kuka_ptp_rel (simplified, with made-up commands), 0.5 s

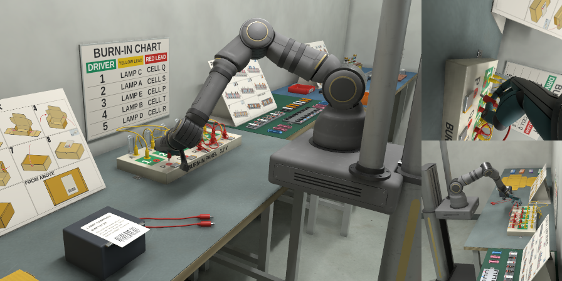R joints -11 60 37 99 68 -81 -103, 503 160 67, 21 -78 -59, 97 25 2, 0, tips 17 32 89, 15 52 91, 5 38 53. Torso joints 582. Base. Camera -213 1069 499, 51 -80 -32, -84 -54 2

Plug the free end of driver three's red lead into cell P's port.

PTP_REL {A1 -0.64, A2 1.71, A3 -0.78, A4 -1.10, A5 -0.45, A6 0.35, A7 0.54}
GRIP(0.4)
SET_thumb({thumb_x 0.0, thumb_y -1.4, thumb_z 1.9})
